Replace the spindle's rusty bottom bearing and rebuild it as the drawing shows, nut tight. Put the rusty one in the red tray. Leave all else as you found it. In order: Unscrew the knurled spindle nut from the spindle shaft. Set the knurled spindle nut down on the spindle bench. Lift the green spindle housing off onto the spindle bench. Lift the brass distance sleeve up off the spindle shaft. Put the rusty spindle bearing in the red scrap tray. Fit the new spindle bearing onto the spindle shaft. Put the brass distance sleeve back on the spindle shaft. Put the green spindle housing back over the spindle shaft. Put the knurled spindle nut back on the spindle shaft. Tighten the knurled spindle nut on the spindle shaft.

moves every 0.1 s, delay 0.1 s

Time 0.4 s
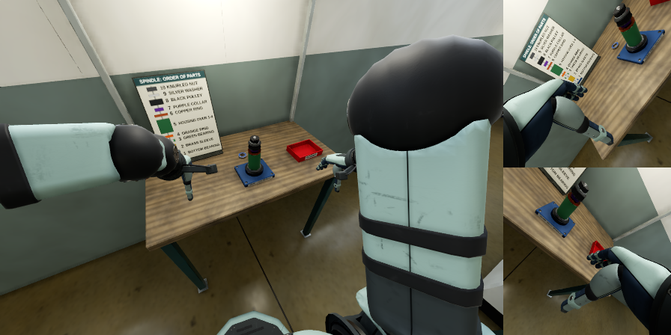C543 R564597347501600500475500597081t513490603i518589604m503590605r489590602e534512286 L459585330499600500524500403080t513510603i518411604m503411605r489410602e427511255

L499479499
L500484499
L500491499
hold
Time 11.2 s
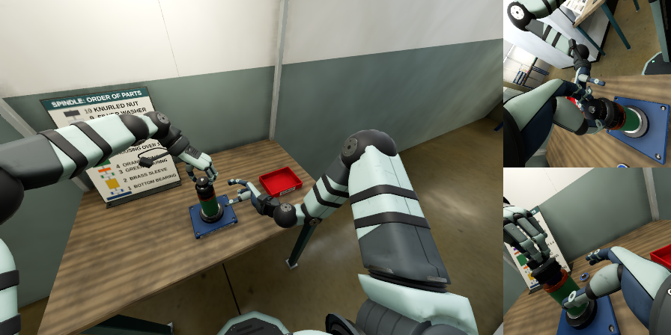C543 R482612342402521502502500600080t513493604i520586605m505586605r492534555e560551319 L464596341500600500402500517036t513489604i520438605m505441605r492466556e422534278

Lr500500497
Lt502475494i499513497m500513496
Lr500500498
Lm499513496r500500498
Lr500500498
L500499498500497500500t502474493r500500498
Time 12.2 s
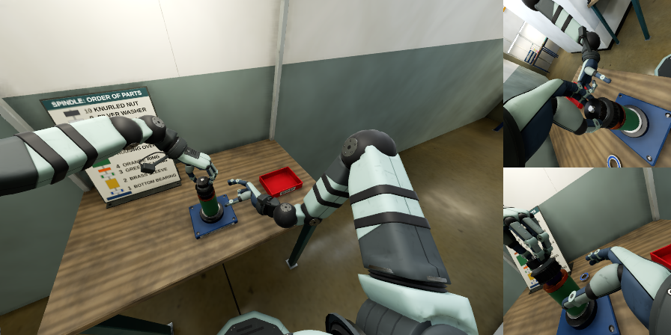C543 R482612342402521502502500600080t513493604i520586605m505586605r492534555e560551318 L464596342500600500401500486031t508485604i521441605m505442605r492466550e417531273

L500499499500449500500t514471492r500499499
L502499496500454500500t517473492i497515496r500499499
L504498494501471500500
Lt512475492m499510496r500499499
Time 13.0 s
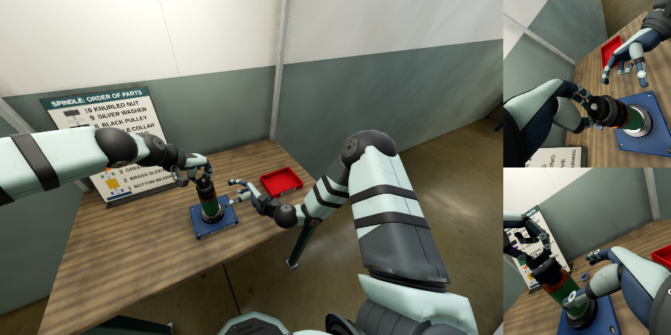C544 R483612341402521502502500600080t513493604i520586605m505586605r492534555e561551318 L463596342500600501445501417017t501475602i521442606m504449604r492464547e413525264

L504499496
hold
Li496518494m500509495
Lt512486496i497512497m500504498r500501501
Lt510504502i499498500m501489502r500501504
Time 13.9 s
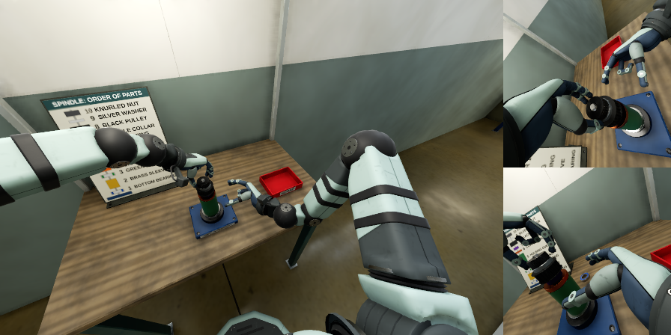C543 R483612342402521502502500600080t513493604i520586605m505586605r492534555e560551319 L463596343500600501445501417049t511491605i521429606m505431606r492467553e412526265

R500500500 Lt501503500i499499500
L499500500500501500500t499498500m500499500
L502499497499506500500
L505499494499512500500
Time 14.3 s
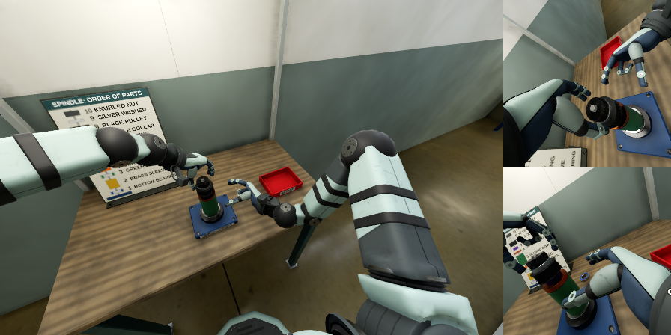C543 R482612342402521502502500600080t513493604i520586605m505586605r492534555e560551319 L463596343500600501443501418060t513498604i520425605m506425605r492467555e412526265

L504499495500520500500
L501499498500526500500t500499500
L500500499500529500500
L500500499500530500500
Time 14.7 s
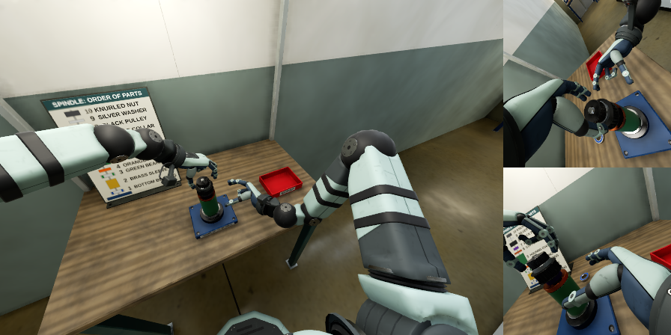C543 R482612342402521502502500600080t513493604i520586605m505586605r492534555e560551319 L464596342500600500420500440058t513496604i520425605m506425605r492467555e412528267

L500499498500530500500
L500499498500530500500
L500499498500530500500
L500499498500529500500
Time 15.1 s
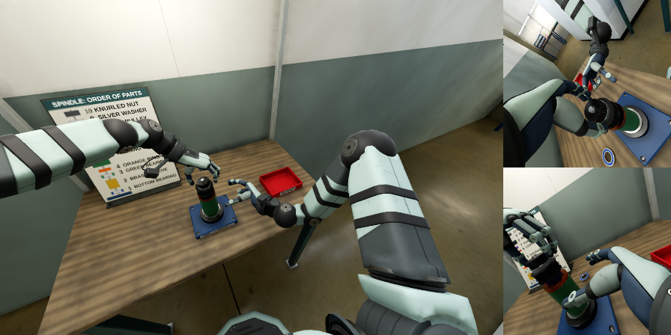C543 R482612342402521502502500600080t513493604i520586605m505586605r492534555e560551319 L464596341500600500401500483058t513496604i520425605m506425605r492467555e415531272

L500499499500525500500
L500500499500517500500
L500499498500510500500
hold
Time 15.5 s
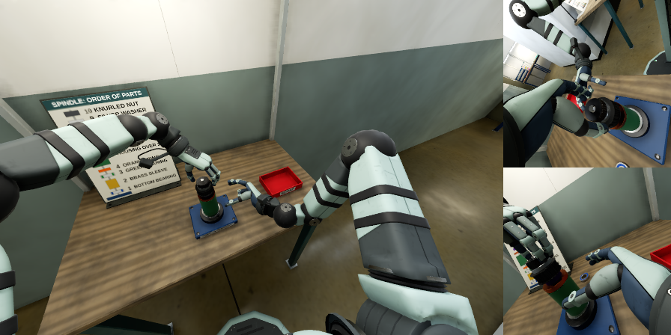C544 R482612342402521502502500600080t513493604i520586605m505586605r492534555e560551318 L464596341500600500401500516058t513496604i520425605m506425605r492467555e421534277

hold
Lt500498500i500501500m500501500
Lt500494500i500505500m500505500
hold
Lt500494500i500505500m500505500
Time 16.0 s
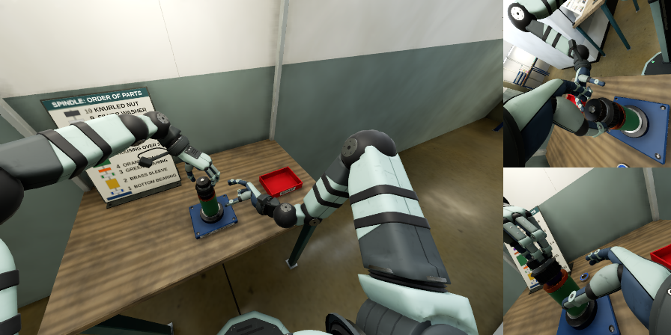C543 R482612342402521502502500600080t513493604i520586605m505586605r492534555e560551319 L464596341500600500402500518052t513493604i520428605m506428605r492467555e422534278

Lt500495500i500505500m500505500
Lt500495500i500505500m500505500
Li500505500m500505500
Lt500501500i500505500m500505500
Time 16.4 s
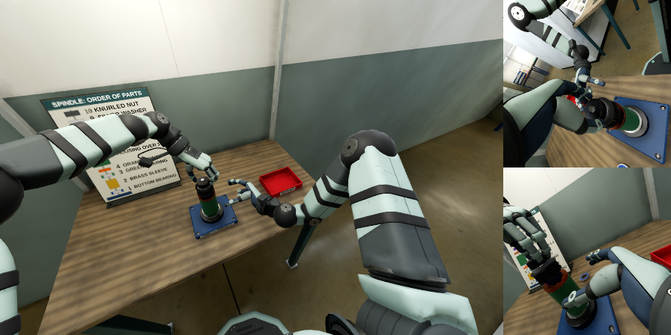C543 R482612342402521502502500600080t513493604i520586605m505586605r492534555e560551319 L464596341500600500402500518041t513488604i520434605m506434606r492467555e422534278

Li500505500m500506500
Li500505500m500506500
Li500505500m500506500
Lt500496500i500502500m500502499
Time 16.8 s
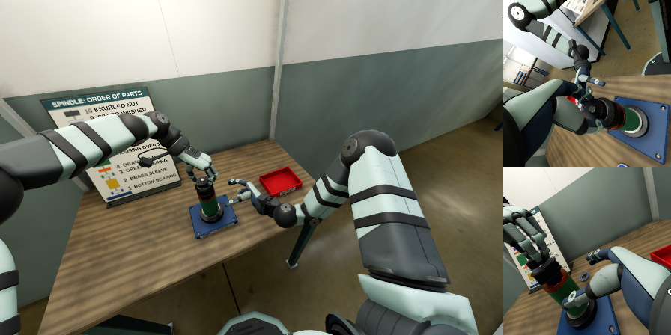C543 R482612342402521502502500600080t513493604i520586605m505586605r492534555e560551319 L464596341500600500402500518037t513489604i520439605m506440606r492467555e422534278

Lt501482497i499508498m499508497r500499498
Lt502468492i498514496m499513494r500500497
Lt503464488i498518494m499517493
Lr500500498
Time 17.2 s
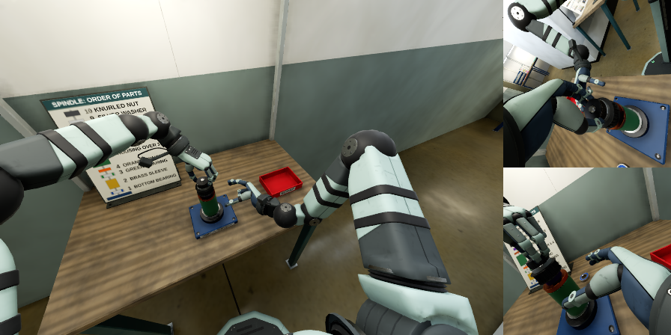C543 R482612342402521502502500600080t513493604i520586605m505586605r492534555e560551319 L464596341500600500402500518032t513486604i520440605m505441605r492466553e422534278

Lt503464487i497520493m500519492r500500498
Lr500500498
Lr500500498
hold
Lr500500498
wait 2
L500500499500489500500r500499499
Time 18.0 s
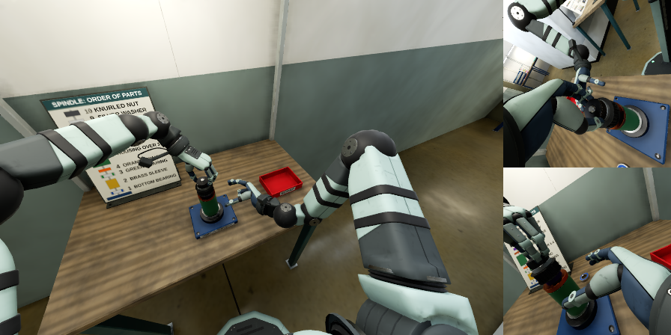C543 R482612342402521502502500600080t513493604i520586605m505586605r492534555e560551319 L464596341500600500402500518032t513485604i520441605m505442605r492466549e422534278

L500500499500479500500
L500499500500475500500
L500499501500474500500t509464487i498519494r500499499
L499500501500475500500e485498489
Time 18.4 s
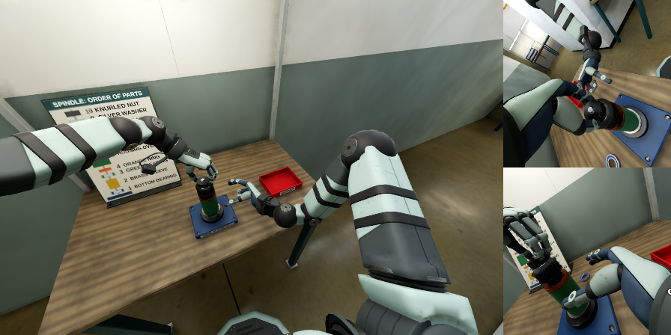C543 R482612342402521502502500600080t513493604i520586605m505586605r492534555e560551319 L465596341500600500401500488031t505485604i520442605m507441605r492465548e418532275

L499499501501474500500t515464487
L499499501501473500500
L499499500500473500500t517463487m497520492r500499499
L499500500500474500500
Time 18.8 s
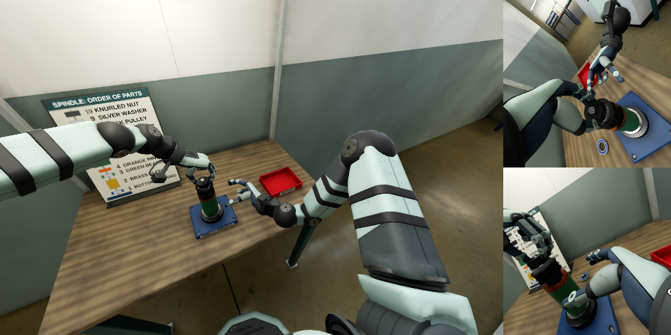C543 R482612342402521502502500600080t513493604i520586605m505586605r492534555e560551319 L464596342500600500413500451031t507486604i522443605m507441605r492464547e412530269

L500500499500475500500
L500500497500475500500m500516493
L501500497500477500500
L502500497500486500500
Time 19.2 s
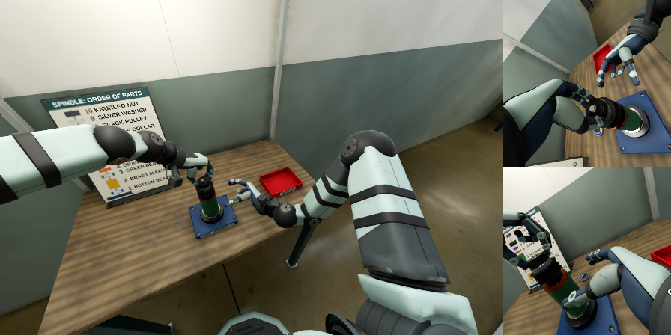C543 R483612342402521502502500600080t513493604i520586605m505586605r492534555e560551319 L464596342500600500437500422031t517486605i521441605m504444605r492464546e412527265

L502500497500495500500t503462486
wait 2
Lt501470491i497515495m500511495
Lt500490499i499505499m500504499
Lt501500500i501500500m500500501
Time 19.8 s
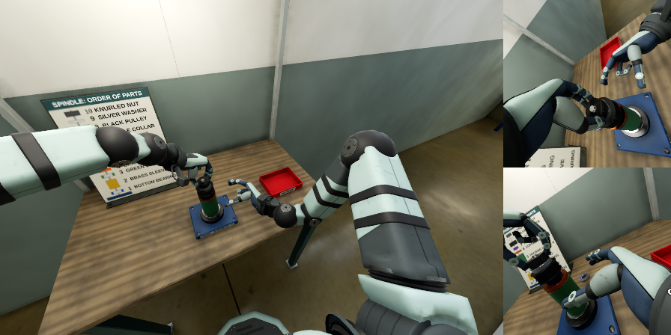C543 R483612342402521502502500600080t513493604i520586605m505586605r492534555e560551319 L464596342500600500445500417032t516487605i520441605m504443605r492464546e413525265

Lt501501500i501500500m501500500
Li500499500m500500499
Lt501500500i500499500m500499499
Lt501502500i500497500m500498500
Lt500504500i500494500m500492500r500501502
Lt498505500i500491500m501487500r500502505
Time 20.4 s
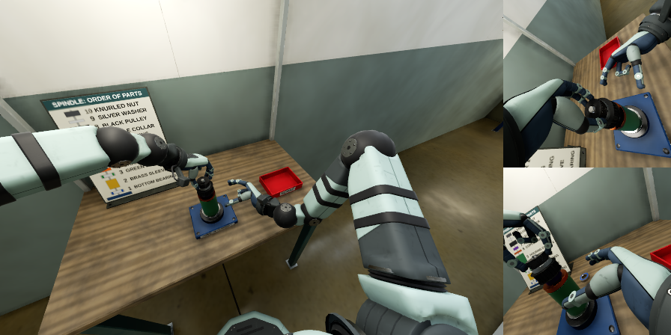C543 R482612342402521502502500600080t513493604i520586605m505586605r492534555e560551319 L464596342500600500444500417037t516489605i521438605m504441605r492464546e413525265

Lt497506500i499490500m501486499r500502506
Lt497506500i499490500m501490500r500502505
Lt498504500i499494500r500501504
Lm500498500r500500503
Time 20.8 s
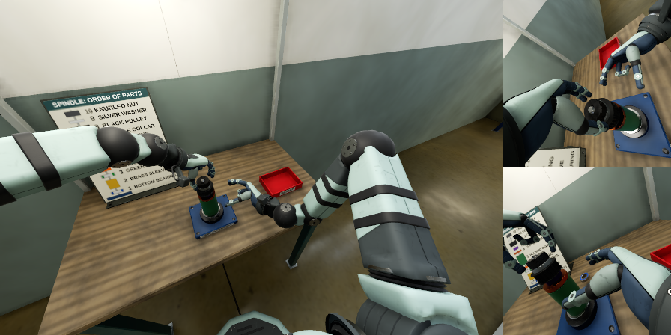C543 R482612342402521502502500600080t513493604i520586605m505586605r492534555e560551319 L464596342500600500444500417056t514496605i520427606m505426605r492466552e413526265

Lt499500500
L500499497
L497500493
L493500489
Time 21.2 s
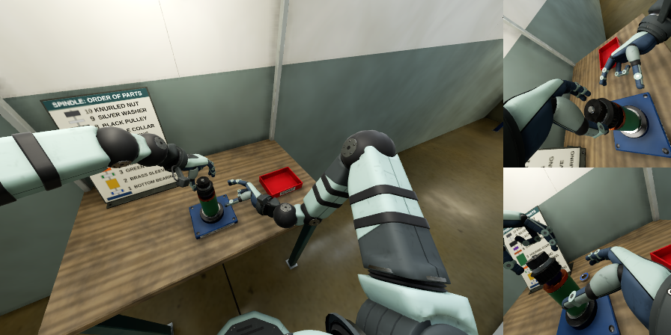C543 R482612342402521502502500600080t513493604i520586605m505586605r492534555e560551319 L464596342500600500444500417060t513497605i520425606m505424605r492466555e412525265

L486500491
L481499495
L480500494
L482500490i499506500
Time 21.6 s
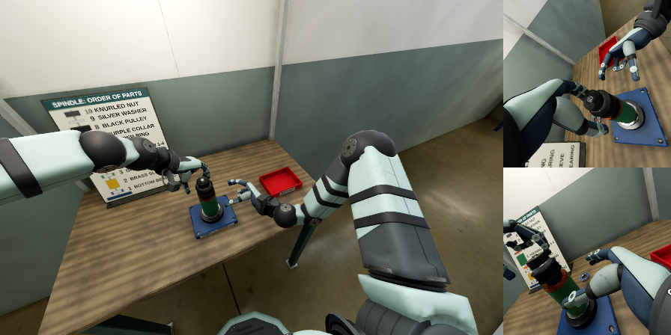C543 R482612342402521502502500600080t513493604i520586605m505586605r492534555e560551319 L459596339500600500444500417063t513497605i520419605m505424605r492466555e408526261

L488500484i499511501
L496500479i501515502
L507499477i502517502
L517499478i504517502e499500498
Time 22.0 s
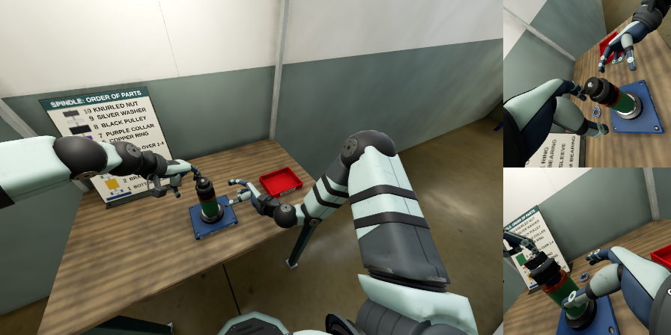C544 R483612341402521502502500600080t513493604i520586605m505586605r492534555e561551318 L453596334500600501446501416065t513497605i515415603m505424605r492466555e405525255

L525499481i507513501
L527500488
L527501497i502495501m503494501
L523503507i501492500m503488502
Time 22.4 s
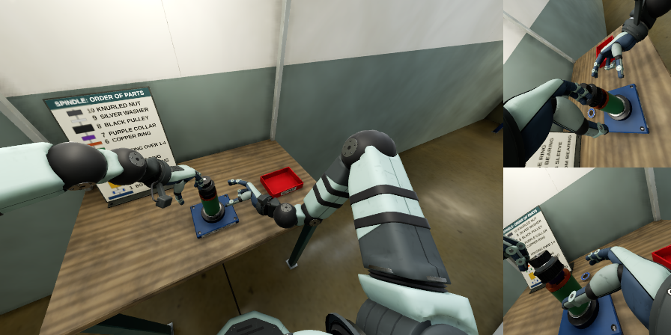C543 R483612342402521502502500600080t513493604i520586605m505586605r492534555e561551320 L459595329500600501446501416051t512497605i520433605m502434604r492466555e406524255

L513504516m503485502
L502503520i500496499m502484501
L492501518m501488500
L485499513
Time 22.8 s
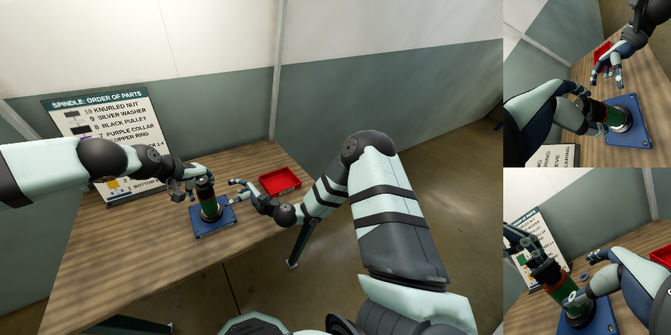C543 R482612342402521502502500600080t513493604i520586605m505586605r492534555e559551319 L464596333500600500444500417061t513497605i520425605m508422606r492466555e409524260

L483499508m499499499
L482499506m498505500
L481499501i497506501m498507500
L481499494i496509501
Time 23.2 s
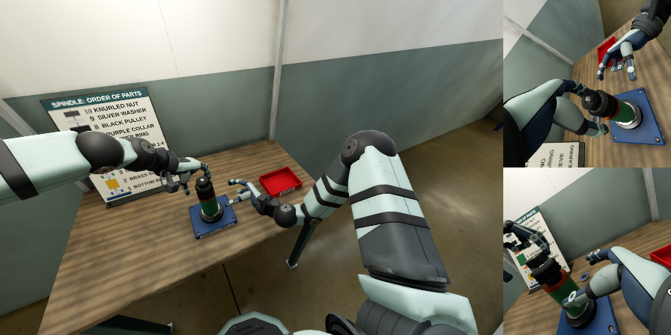C543 R482612342402521502502500600080t513493604i520586605m505586605r492534555e560551319 L459596338500600500444500417067t512497605i523417604m507418605r492466555e408525261

L486499484i497513502m499504500
L495499478i499515502
L507499477i501517502
L517498479i503514501
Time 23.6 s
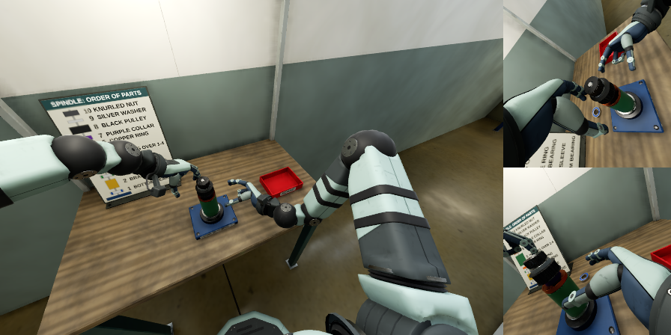C544 R483612341402521502502500600080t513493604i520586605m505586605r492534555e561551318 L453596334500600500445500416063t512497605i515419604m505424605r492466555e405525254

L524498484
L526499490i503498500m502498500
L527501497i502493500m503492501
L523503507i502492500m503486502
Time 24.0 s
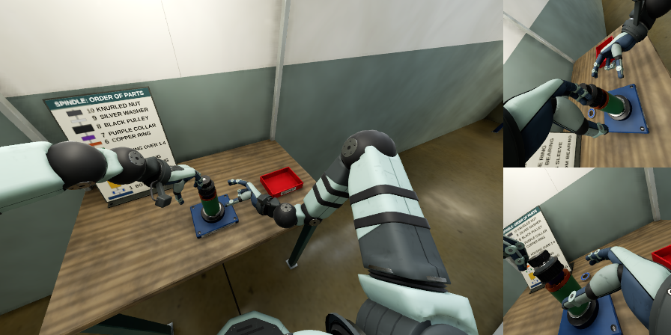C543 R483612342402521502502500600080t513493604i520586605m505586605r492534555e561551320 L459595329500600501446501416051t512497605i518432605m502435604r492466555e406523255

L514503515m503483502
L503504520m503481501
L492502518m501487499
L486500513e497507506
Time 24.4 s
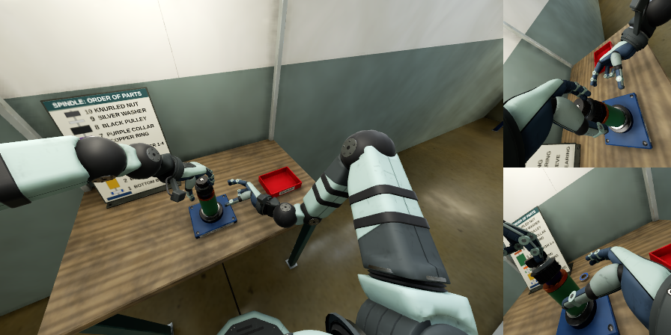C543 R482612343402521502502500600080t513493604i520586605m505586605r492534555e559551319 L464595333500600500444500417061t513497605i520425605m508421606r492466555e409523260

L484498508m499499500
L482498505m498505500
L481499500m498508501
L481500494i497509501
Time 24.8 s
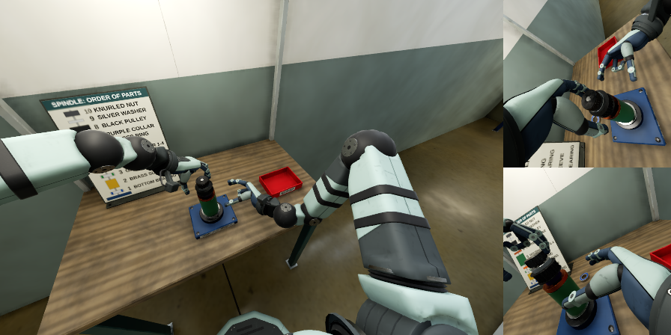C543 R482612342402521502502500600080t513493604i520586605m505586605r492534555e560551319 L459595338500600500444500417067t512497605i522417604m507417605r492466555e408525260

L486499485i497513501m499504500
L495499478i499516502
L507499476i500517502
L518499478i503515501
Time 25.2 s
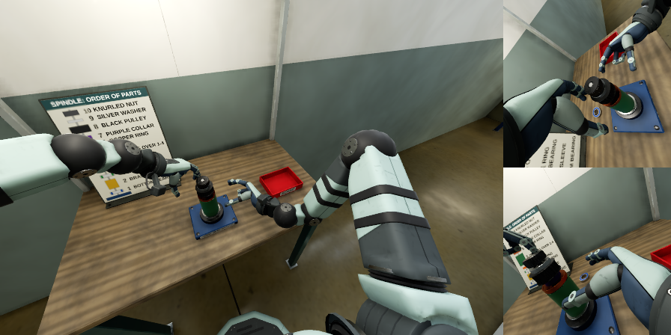C544 R483612341402521502502500600080t513493604i520586605m505586605r492534555e561551318 L453595334500600500446500416063t512497605i515419604m505424605r492466555e405525254

L525500483i504507500
L526500490i504500500m502498500
L527501497i503493501m505493501
L524503506i502492501m505486502
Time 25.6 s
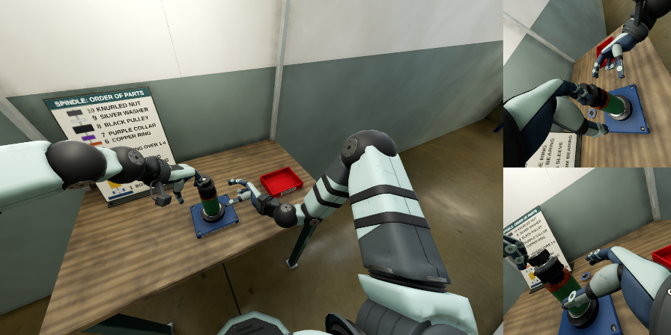C543 R483612342402521502502500600080t513493604i520586605m505586605r492534555e561551320 L459594329500600501446501416050t512497605i518433605m502435604r492466555e406523255

L515504515i500493500m503483502
L503504520m502482501
L493501517m500488500
L486499512
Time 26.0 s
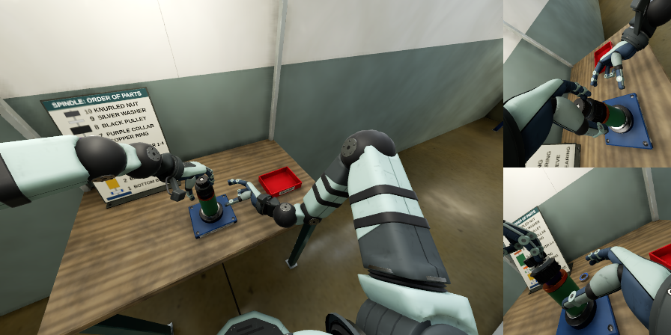C543 R482612342402521502502500600080t513493604i520586605m505586605r492534555e559551319 L464595334500600500444500417061t513497605i520425606m508421605r492466555e409523259

L484498508m498502500
L482499505m498507500
L481500500i498505500m498508500
L481500494i498509501e487505493
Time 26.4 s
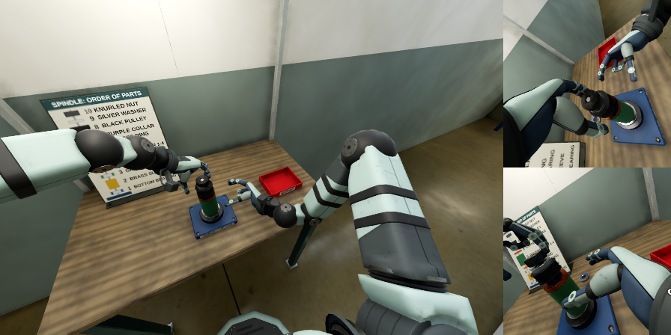C543 R482612342402521502502500600080t513493604i520586605m505586605r492534555e560551319 L459595338500600500444500417066t512497605i522417605m506419605r492466555e408525260

L487499484i498513501
L495499478i499516502
L507499476i501517502
L518499478i503515501
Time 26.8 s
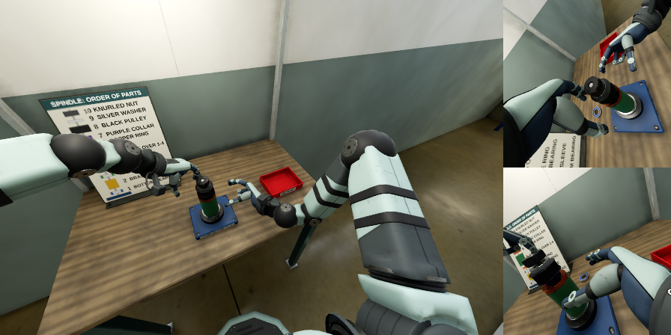C544 R483612341402521502502500600080t513493604i520586605m505586605r492534555e561551318 L453595334500600500446500416063t512497605i515418604m505424605r492466555e405525254

L525500483i505507500
L526500490i503501500m502498500
L527502497i502494500m505493500
L523503506i501492500m504486501
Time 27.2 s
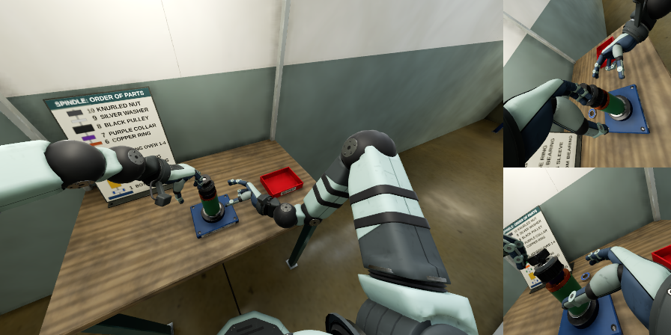C543 R483612342402521502502500600080t513493604i520586605m505586605r492534555e561551320 L459594329500600501446501416050t512497605i519433605m502435604r492466555e406523255

L514504515i500493500m503482502
L504504521i500496500m502482501
L497502525m500488500
L495500524m499496500
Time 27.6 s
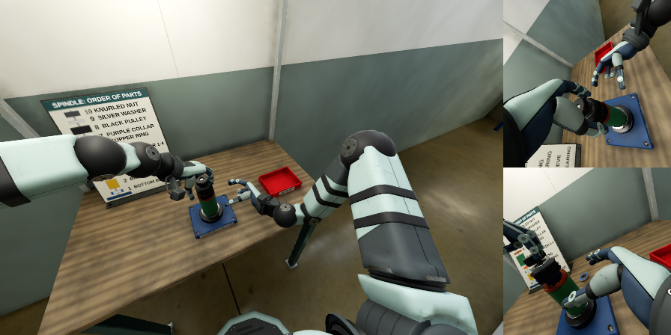C543 R482612342402521502502500600080t513493604i520586605m505586605r492534555e559551319 L464595334500600500444500417061t513497605i520425605m508420605r492466555e409523260

L497498513m498505500
L500498503m498508500
hold
hold
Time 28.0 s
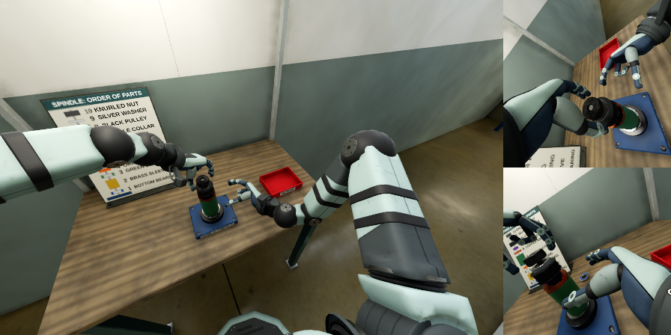C543 R482612342402521502502500600080t513493604i520586605m505586605r492534555e560551319 L463595341500600500444500417061t512497605i520425605m506421605r492466555e412524263

L501499501i500502500
L502499502t500497500i500505500m500504500
L502499501i500505500m500505500
Li500505500m500505500
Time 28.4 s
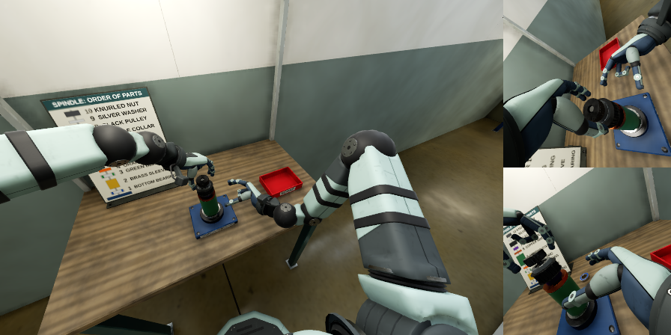C543 R482612342402521502502500600080t513493604i520586605m505586605r492534555e560551319 L464595341500600500444500417058t512497605i520427605m505425605r492466555e413524264

Lt500497500i500505500m500505500
Lt500497500i500505500m500505500
Lt500497500i500505500m500505500
Lt500497500i500505500m500505500
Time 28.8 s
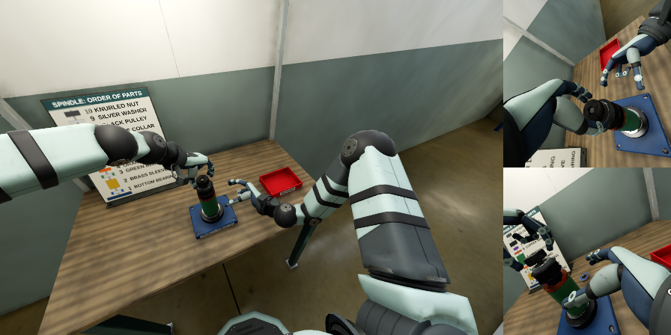C543 R482612342402521502502500600080t513493604i520586605m505586605r492534555e560551319 L464595342500600500444500417048t512493605i520433605m505431605r492466555e413524264

Lt500497500i500505500m500505500
Lt500496500i500505500m500505500
Lt500496500i500505500m500505500
Lt500496500i500505500m500505500
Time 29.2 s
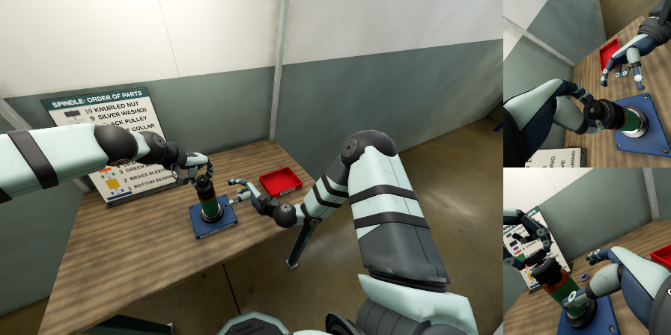C543 R482612342402521502502500600080t513493604i520586605m505586605r492534555e560551319 L464595342500600500444500417039t512490605i520439605m505437605r492466555e413524264

Lt500500499i500499500m500505500
Lt500495499i500502499m500501499
Lt501488498i499505498m500503498r500500498
Lt501483498i499508499m500505498
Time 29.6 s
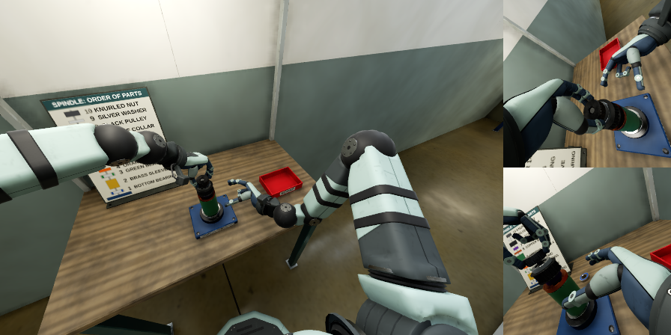C543 R482612342402521502502500600080t513493604i520586605m505586605r492534555e560551319 L464595342500600500444500417035t513488604i520440605m505440605r492466555e413524264

Lt501487498i499506499r500500497
Lt501487498i499507499m500506499
Lr500500498
Lm500507498r500500498
Lt501487498r500500498
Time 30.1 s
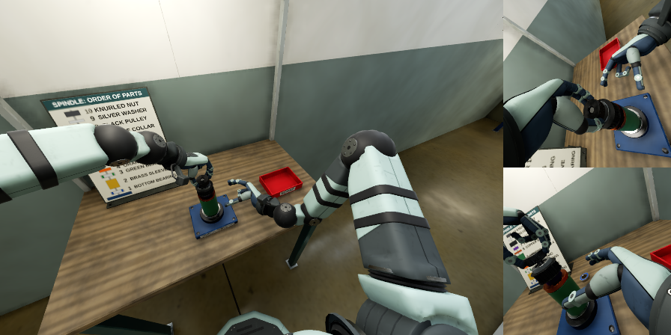C543 R482612342402521502502500600080t513493604i520586605m505586605r492534555e560551319 L464595342500600500444500417033t513486604i520441605m505440605r492466552e413524264

Lt501486498i499508498r500500498
L500499499500496500500r500500498
L500499499500476500500t500485498r500499498
L500499499500455500500m500507498
L500499498500445501500t500484497r500499499e542486509
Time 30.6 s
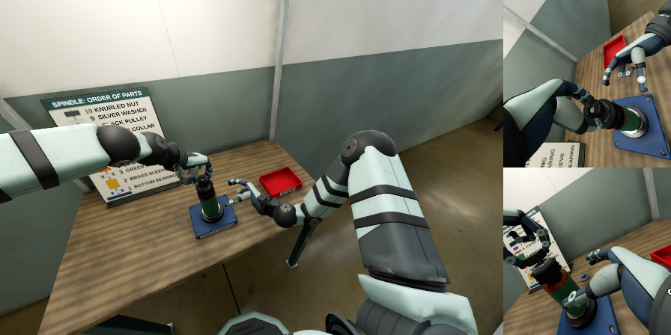C543 R483612342402521502502500600080t513493604i520586605m505586605r492534555e560551319 L464595342500600500457500409033t513487604i520441605m505440605r492466549e415523264

L500499498500444501500t501483497i499509498m500508498r500499499
L500499499500444500500m500509497
L500497499500447500500
L500491498500466500500
